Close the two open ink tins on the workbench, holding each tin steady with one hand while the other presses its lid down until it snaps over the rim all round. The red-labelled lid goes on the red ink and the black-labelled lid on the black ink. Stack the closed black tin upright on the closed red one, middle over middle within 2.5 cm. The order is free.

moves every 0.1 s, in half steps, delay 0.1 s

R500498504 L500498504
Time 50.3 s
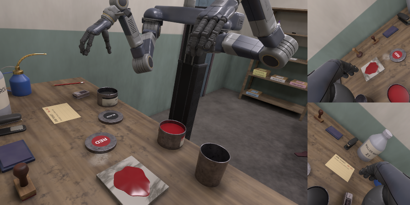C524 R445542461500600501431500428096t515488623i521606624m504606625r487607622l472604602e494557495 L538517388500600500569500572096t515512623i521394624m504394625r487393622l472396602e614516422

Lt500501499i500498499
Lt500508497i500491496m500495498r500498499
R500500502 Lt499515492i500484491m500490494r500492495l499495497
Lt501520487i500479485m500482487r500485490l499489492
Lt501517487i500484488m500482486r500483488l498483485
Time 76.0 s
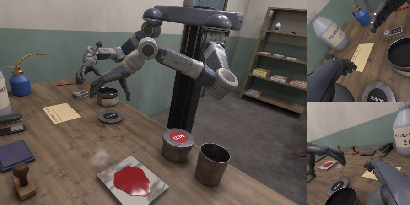C524 R442577464569551448450482415096t515470612i521624612m504625614r487625610l471620589e448568584 L468576420495600501600505501096t515519619i521387620m504386621r487386617l472390598e571550418

R483536515e512514497 L500536504
R490522510 L504526502
L504514500
R500500502
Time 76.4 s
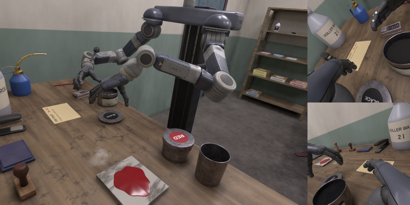C524 R439584466569551448450482415096t515470612i521624612m504625614r487625610l471620589e451571584 L467583421495600501600505501096t515519619i521387620m504386621r487386617l472390598e571553420

L502500500
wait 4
R504498500 L504498500
hold
L504500500
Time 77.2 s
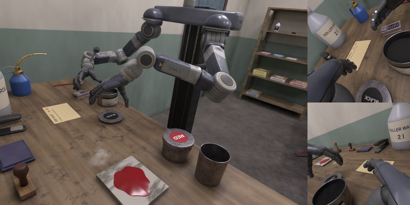C524 R439584466569551448450482415096t515470612i521624612m504625614r487625610l471620589e451571584 L467583421495600501600505501096t515519619i521387620m504386621r487386617l472390598e571554420

L502500500
hold
hold
L502504502
L502512500
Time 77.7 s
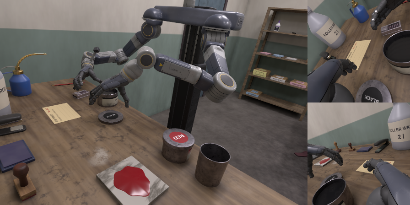C524 R439584466569551448450482415096t515470612i521624612m504625614r487625610l471620589e451571584 L467583421495600501600505501096t515519619i521387620m504386621r487386617l472390598e571554420

L502528500
L502542500
R502500500 L502546500
L502542500
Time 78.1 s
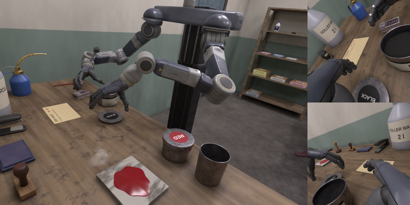C524 R439584466569551448450482415096t515470612i521624612m504625614r487625610l471620589e451571584 L467590421495600501600505501096t515519619i521387620m504386621r487386617l472390598e572558422

L502532500
L502522500e504506504
L502512502e502500500
L502506502
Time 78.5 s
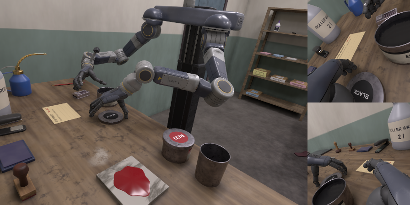C524 R439584466569551448450482415096t515470612i521624612m504625614r487625610l471620589e451571584 L467597420495600501600505501096t515519619i521387620m504386621r487386617l472390598e573560424

L502502500500498500500
hold
hold
Lt500496502i500503502m500504502r500503502l500508505
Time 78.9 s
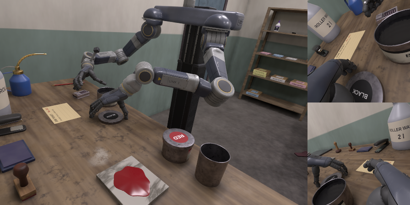C524 R439584466569551448450482415096t515470612i521624612m504625614r487625610l471620589e451571584 L467597420495600501600505502096t515520619i521387620m504386621r487386617l472390598e573560424

Lt500489505i500511505m500512504r500511504l500514508
Li500511505m500512504r500511504
L502502502t500488505i500510503m500510502r500510502
Lt500489504i500508501m500511501r500507501l499501500
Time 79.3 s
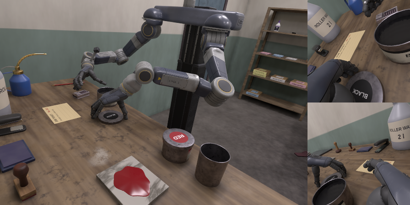C524 R439584466569551448450482415096t515470612i521624612m504625614r487625610l471620589e451571584 L468597420495600501600505502096t515517621i521396624m504395624r487395621l473405607e572560423

Lt500487503i500506500m500506500r500506500
Lt500498500i500501500m500506500r500506500
Lt500495502i500503501m500501501r500506500
Li500504501
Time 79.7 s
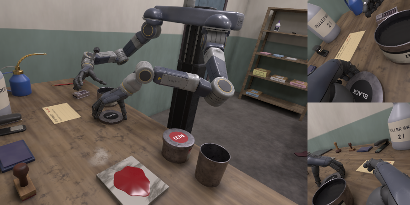C524 R439584466569551448450482415096t515470612i521624612m504625614r487625610l471620589e451571584 L468597420495600501600505502096t515515622i521401625m504402625r487403621l473409609e572560423

Li500503501
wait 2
L502502502
L502500502
L502498502
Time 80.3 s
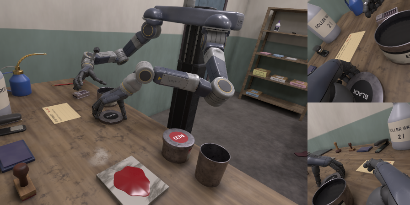C524 R439584466569551448450482415096t515470612i521624612m504625614r487625610l471620589e451571584 L467597420495600501600505502096t515515622i521402625m504402626r487407621l473409609e573560423

hold
L502496502t501494502
L502492502m500501499
L502482500
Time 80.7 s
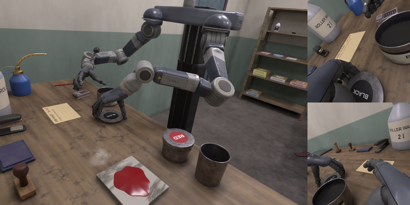C524 R439584466569551448450482415096t515470612i521624612m504625614r487625610l471620589e451571584 L467596421495600501600505502096t515515622i521402625m504401626r487407621l473409609e573560423

L502466500t500494502r500501500
L502444502
L502426506500502500500
L497418518500504500500e483456479
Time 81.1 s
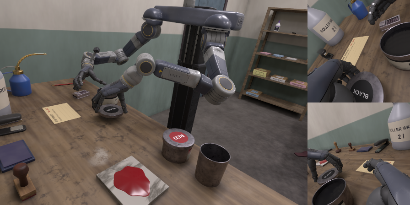C524 R439584466569551448450482415096t515470612i521624612m504625614r487625610l471620589e451571584 L467587421495600501600505502096t515514622i521401625m504401625r487407621l473409609e572557422

L491422534500506500500e477456481
L483442559500510500500e466468489
L476466581500516500500e458480496
L472484593500518498500t498495501
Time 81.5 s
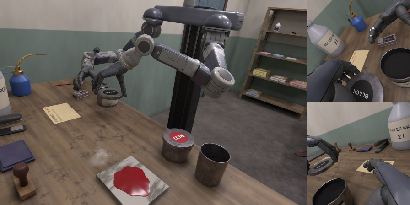C524 R439584466569551448450482415096t515470612i521624612m504625614r487625610l471620589e451571584 L465573430495600501600505496096t515514622i521401625m504401625r487407621l473409609e567549418

L472496595500518498500
L474500589500516500500
L478500579500514500500
L486498555500510500500t501495502m501502501
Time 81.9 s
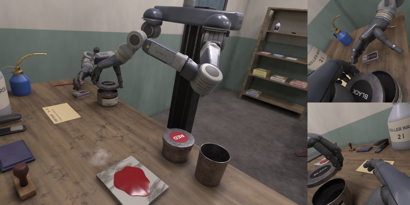C524 R439584466569551448450482415096t515470612i521624612m504625614r487625610l471620589e451571584 L457572452496600502598504482096t514514622i521401625m504401625r487407621l473409608e554547420

L495498528
L500500510
Le500494498
hold
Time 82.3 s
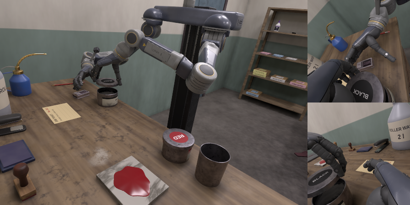C524 R439584466569551448450482415096t515470612i521624612m504625614r487625610l471620589e451571584 L456572456496600502598504480096t515514622i521401625m504401626r487407621l473409608e552547421

hold
L502506500
L502514498500502500500
L502526498500502498500
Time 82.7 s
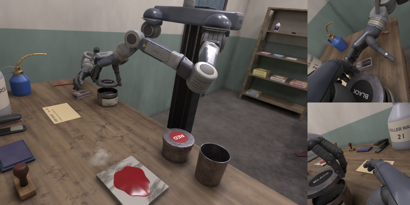C524 R439584466569551448450482415096t515470612i521624612m504625614r487625610l471620589e451571584 L456573456496600502598504480096t515514622i521401625m504401626r487407621l473409608e552547421

L502532496502500498500
L502532498
L504526498
L504518500
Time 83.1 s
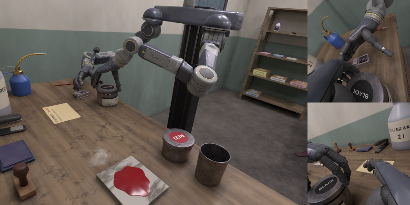C524 R439584466569551448450482415096t515470612i521624612m504625614r487625610l471620589e451571584 L456580455497600503598503479096t515514622i521401625m504401626r487407621l473409608e553550422

L502514500
L502510500
L502506500t499496501m500501500l500498499
L502504500t500499500i500501500l500499500
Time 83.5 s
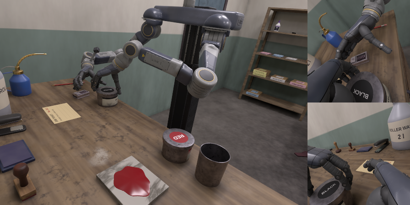C524 R439584466569551448450482415096t515470612i521624612m504625614r487625610l471620589e451571584 L456583455497600503598503479096t515514622i521401625m504401626r487407621l473408608e554552423

L502502500t500501500i500499500m500499500r500499500
L502500500500500498500t500502499i500498500m500497500r500497500l500497499
R502498500 Lt500503498i500497500m500496500r500496500l500497499
Lt500504497i500496499m500495500r500495500l500496498
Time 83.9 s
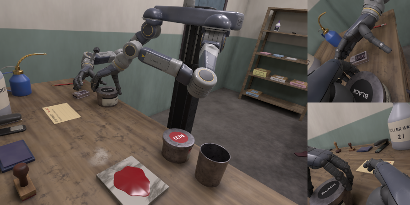C524 R439584466569551448450482415096t515470612i521624612m504625614r487625610l471620589e451571584 L456583455498600503598502479096t515517621i522399625m504400626r487405621l473407608e554552423

Lt500504498i500492497m500491498r500490499l499491495
Lt502500500r500488498l499487493
Lt502497502r500489498
L504490500l499492495
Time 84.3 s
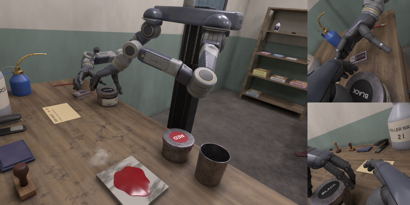C524 R439584466569551448450482415096t515470612i521624612m504625614r487625610l471620589e451571584 L456583455498600503598502479096t516519620i522391622m504391624r487393620l472397603e554552423

L504482500l500496497
L502478500t500499500l500497498
L502478502t498499500
L502486502l499497498
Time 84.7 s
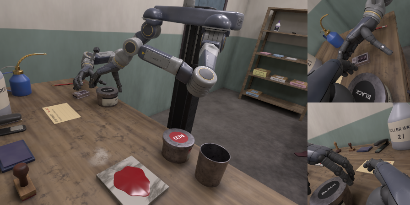C524 R439584466569551448450482415096t515470612i521624612m504625614r487625610l471620589e451571584 L456579455498600503598502479096t517516621i522391622m504390624r487389619l472392600e553550422

Ll499500500
hold
hold
R510502494 Lt500492503i499508503m500509501r500508502l501508505
R521506485 L504500500t500488503i499511503m500513501r500512502l501511506
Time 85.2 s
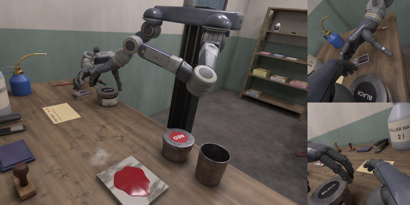C524 R439584466569551448450482415096t515470612i521624612m504625614r487625610l471620589e451571584 L456579455498600503598502479096t515516621i522391622m504390624r487389619l472394601e553550422

R537512470 L506500500498500500500i500510502m500511501
R550518458e499510478 L506500500496500500500t499494501i500509501m500511501r500512501l500510504
R552520456e499508476 L506500498496500498500i500512500m500511500r500513500l500504502
R546518462e499508476 L506502500i500506500m500505500r500505500l500503501
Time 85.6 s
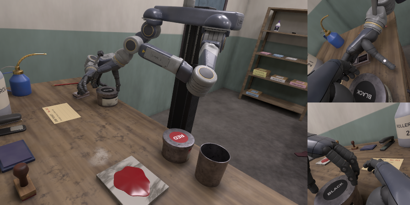C524 R448588458569551449450483415096t515470612i521624612m504625614r487625610l471620589e452573580 L457579455499600501598501479081t515504624i521407625m504408625r487408622l473408608e553550422

R535518470e501508478 L504500500498500500500t500492500i500505500m500505500r500505500l500502501
R523516477t500504503i500495504m500495504r500497503l501496504e501508482 Lt500497500i500501500m500501500
R517512485t500510507i500487509m500487509r500489508l501489510e501504486 Lt500494500i500504500m500502500
R510506492t500512507i500487509m500487509r500488508l501488510 Li500502500
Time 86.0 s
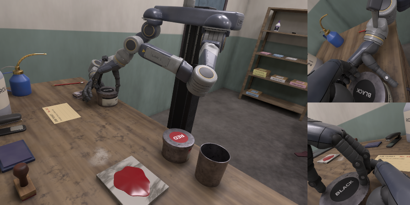C524 R453591453569551448450482415096t515472614i521621615m504622616r487623611l472618592e452575576 L457579454499600500598501479072t515499625i521412625m504412625r487412622l472410609e553550422

R506502496i500486508m500487507r500488508l500489508 Lt500496500i500501500
Rt501497498i500486505m500487504r500489505l500490506 L502500502t500499500
Rt500491494i500486503m500487502r500488503l500490506 Lt500497500i500502500m500502500
Rm500489501r500488501l500494504 Lt500498500i500499500m500501500
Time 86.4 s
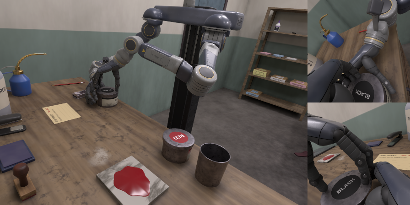C524 R454592452569551449450483415096t515475616i521600625m504602625r488605621l472601604e452575575 L457579455499600500598501479067t515495625i521414625m504413625r487412622l473410609e553550422

Ri500489500m500488500r500487500l500496502 Lt500497500i500501500
Ri500487500m500488500r500487500l501493503 Lt500499500i500499500
Ri500487500m500488500r500487500l500488503
Rt500499499i500487500m500488500r500487500l500487502
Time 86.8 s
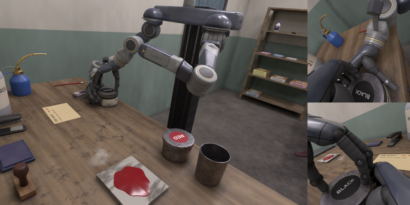C524 R454592452569551448450482415096t515470612i521587625m504589625r488590621l473593608e452575575 L457579455499600500598501479064t515493625i521414625m504413625r487412622l473410609e553550422

Ri500500501m500488500r500488500l500489500
Ri500502500r500488500l500493499
Rt500503502i500499500m500502500r500498500l500499499
Rt500508505i500494499m500502499
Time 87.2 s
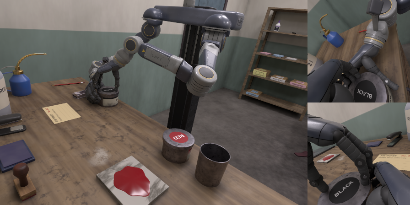C524 R454592452569551448450482415096t515469611i521585626m504580626r488575621l473579609e452575576 L457579455499600500598501479065t515493625i521413625m504413625r487412622l473410609e553550422

Rt500510506i500493500m500500499
Rt500507504
Rt500505503i500493500m500497500r500499500l500499500
Rt500504501i500491499m500495499r500498500l500498500
Rt500504501i499490499m500495499r500497500l500497500
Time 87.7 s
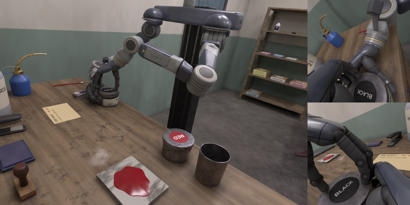C524 R454592452569551448450482415089t515477617i521582626m504580625r488577621l473579609e452575576 L457579455499600500598501479065t515493625i521413625m504413625r487412622l473410609e553550422

Rt500505502i499490499m500495500r500497500l500497500
hold
Rl499499500 L506498502
L508500502
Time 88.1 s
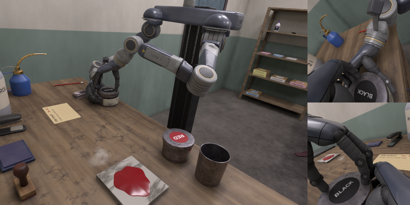C524 R454592452569551448450482415088t515477617i521581625m504579626r488574621l473576609e452575576 L457579455499600500598501479065t515493625i521413625m504413625r487412622l473410609e553550422

Rt499504501m500496499 L508506502
L504512502e504500498
L504518502
L504524500t501501500
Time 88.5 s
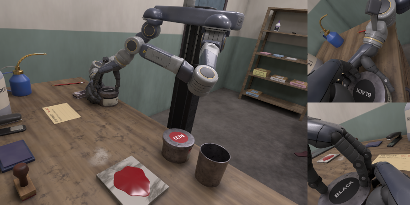C524 R454592452569551448450482415088t515477616i521581625m504579625r488574621l473576609e452575575 L458580455499600500598501479065t514493625i521413625m504413625r487412622l473410609e554549421

L506528500
L506532500m500499501
L504532500
hold
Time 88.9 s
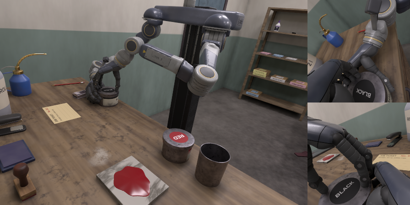C524 R454592452569551448450482416088t514477616i521581625m504579625r488574621l473576609e452575575 L458580455499600500598501479065t514494624i521414625m504413625r487412622l473410609e554550422

hold
Rt501512505i500485498m501493499 L506524500i500499500
Rt501526509i500477496m501489498 L508514498t502500500
Rt502533509i500473494m501487497 L512488497
Rt501532507i499472494m500486497r500494499 L518458491500496500500i501499500
Rt498531506i499470493m500484496 L535428476500492502500
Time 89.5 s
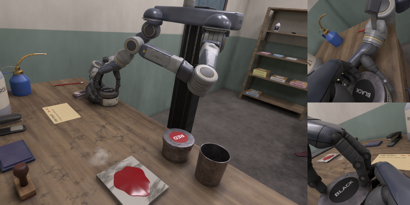C524 R454592452569551449450482415086t517480619i522582626m504580626r488575622l474576609e452575575 L459579455500600500598500479066t515493624i521413625m504412625r487412622l473410609e554549421

Ri499468493 L556422464500488502500t499504500i500496500m500497500r500496500l500497499e541468476
R504494502t496529505 L572438453500484500500t499512500i500488500m500488499r500488500l500491496e561476477
R504490500 L580458446502482500500t499519498i500481498m500481499r500485500l500485493e573490483
R502484500t496528504i499469493m501484496r501495499 L585474444502482500500t500519496i500480495m500478496r500482496l500485492
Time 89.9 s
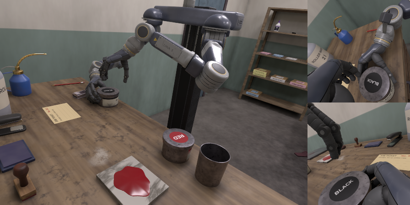C524 R454592452569551448450482415086t516481620i521583626m504581626r487574622l473576609e452575576 L469565447499600500599501488075t515498624i521407625m504408626r487407622l473407608e562544417

R502474502498500498500 L585482444500482498500t500514495r500484495
R502460502496500496500 L585484444500482498500m500493497
R504448500496500494500 L583484444500482498500l499496497e580504508
R513442489496500494500 L583486444498480498500i500499499l499496497e580502512
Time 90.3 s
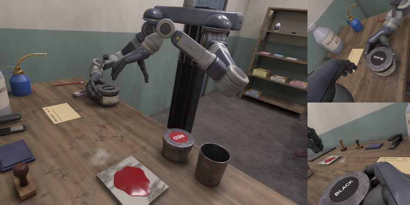C524 R455587452570549448450482416086t514481620i521583626m504581626r487575622l472576609e451574576 L487560435499600500600501502096t515518620i521388621m504387622r487387618l473393601e580546416

R523440477496500494500 L583486444498480500500e575506517
R538444460496500494500 L583486444500482500500e571508521
R550450446496500496500t499527504 L585484444500482498500l499496497e567504523
R559464439496500496500e463468442 L583484444500482498500e563502525
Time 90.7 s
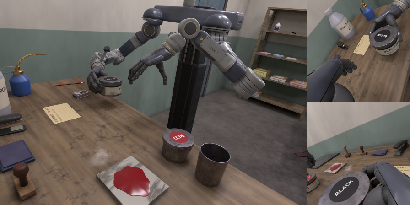C524 R459575446572545447449482416086t514481620i521583626m504581626r487575622l472576609e445569572 L505557422499600500599501517096t515519619i521387620m504387621r487386617l472392599e598547420

R561478437 L583486444500482498500e559502527
R561490437 L583486444500482498500l500498499e553500526
R561496435 L582484446500480500500e549500528
R561498435 L582484446500480500500e543500528
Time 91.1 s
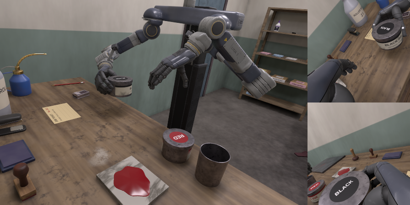C524 R472570432573543446449482416086t514481620i521583626m504581626r487575622l472576609e438561559 L523554409500600500595500530096t515519619i521387620m504386621r487386617l472389598e611547426

R561496435 L582484446500482500500e539500528
R559496435t500528504r501495500 L582484446500482498500e535494524
R559498437 L580484446500482498500e531490519
R557498436 L580484446498482500500e527490519
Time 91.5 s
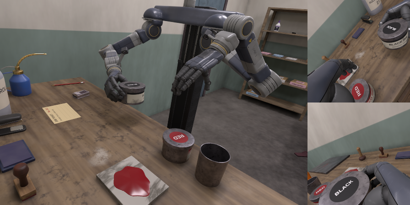C524 R486570417573543447449482416086t515481620i521583626m504581626r487575622l472576609e440561541 L541551397500600500590500544096t515519619i521387620m504386621r487386617l472388597e620547433

R557498436 L580484446498480500500e527490519
R557498436 L582484446500480498500
R557498436 L580484446500482498500
R557498436 L574484449500482500500
